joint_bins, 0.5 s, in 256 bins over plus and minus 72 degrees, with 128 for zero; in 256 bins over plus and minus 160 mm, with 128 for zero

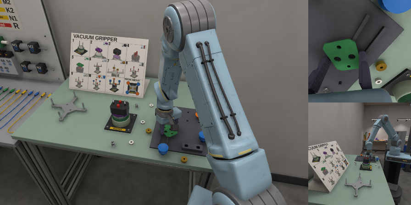R joints 37 41 -8 118 9 34 -40, 380 -283 29, -4 12 -99, 47 88 9, 60. Torso joints 561. Base. Camera 149 261 651, 35 -70 -62, -89 -46 2

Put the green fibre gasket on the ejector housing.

128 128 128 128 128 128 128 163 128 128 128 128
